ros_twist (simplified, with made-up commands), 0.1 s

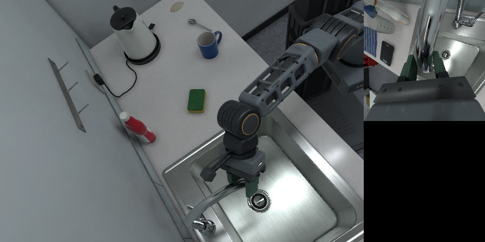R 418 -580 1216, 57 -25 -78, -72 -62 -32, 37. Camera 556 -580 1936, -46 -11 -88, 31 91 -27

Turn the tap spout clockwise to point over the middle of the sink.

twist: {linear: {x: -0.023, y: 0.010, z: 0.015}, angular: {x: -0.05, y: 0.04, z: -0.05}}
gripper: {position: 0.077}
